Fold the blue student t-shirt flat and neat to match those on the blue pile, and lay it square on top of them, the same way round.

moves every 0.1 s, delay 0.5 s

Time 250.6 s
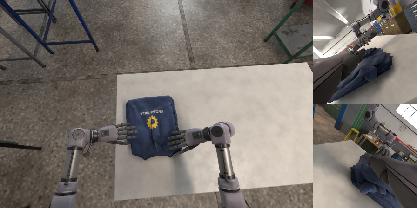C569 R538699274481598497403481484028t555604574i530643597m505651605r480644598l456622585e569652204 L449702278537593506409538484030t556396574i530357597m505346601r480355598l456378585e416647197

R490503512500500504500m500500499 L481503497
R491504511500500504500m500499501 L485503497500500501500
R491504509499500504500m500499501 L488506496500500501500
R492504508499500504500 L490510495
R492504508500500503500 L492512496
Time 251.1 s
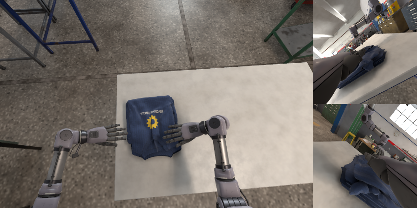C569 R532700281472596495406471484030t555604574i530643597m505654601r480644598l456622585e567652212 L436702277533594506407534484029t556396574i530357597m505346602r480355598l456378585e405642197

R493504507500500502500 L493512497
R495504505500501502500 L495509497
L498504499
hold
hold
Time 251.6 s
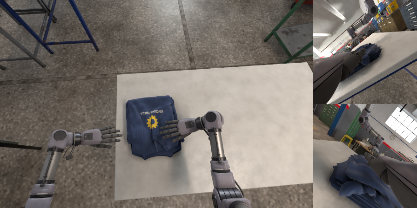C569 R527702286465593494408464484029t555604574i530643597m505653602r480644598l456622585e564652218 L429706274532594506407533484029t556396574i530357597m505346602r480355598l456378585e402641197

hold
R496501500500500501500
R492503501500500502500
R489505501500500502500
R488507501499500503500
R489509501499500504500
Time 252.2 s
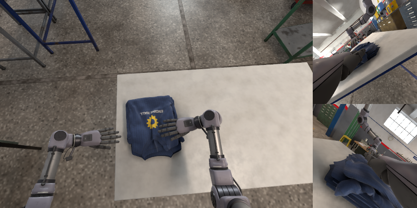C569 R526703288463593494408463485029t555604574i530643597m505653602r480644598l456622585e563652219 L428709274532594505407533484029t556396574i530357597m505346602r480355598l456378585e402641198

R492510501500500503500
R494511500500500502500
R495511501
R497510501
R499509501 L500500500
